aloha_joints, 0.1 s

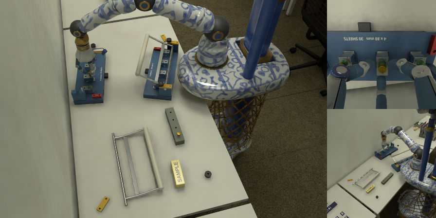R joints 11 57 -4 66 4 57 -66, 639 -135 91, 1 0 -100, 63 78 0, 28, tips 0 -22 147, 19 11 146, -19 11 146. Torso joints 574. Base. Camera 549 1009 1158, -15 -60 -78, -97 24 0
[0.191, 0.991, -0.071, 1.155, 0.068, 0.991, -1.154, 0.19, 0.000, -0.022, 0.147, 0.019, 0.011, 0.146, -0.019, 0.011, 0.146, 0.574, 0.000, 0.000, 0.000]

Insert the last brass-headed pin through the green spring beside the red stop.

[0.191, 0.961, -0.070, 1.154, 0.065, 1.023, -1.152, 0.20, 0.000, -0.021, 0.147, 0.019, 0.011, 0.146, -0.019, 0.011, 0.146, 0.574, 0.000, 0.000, 0.000]
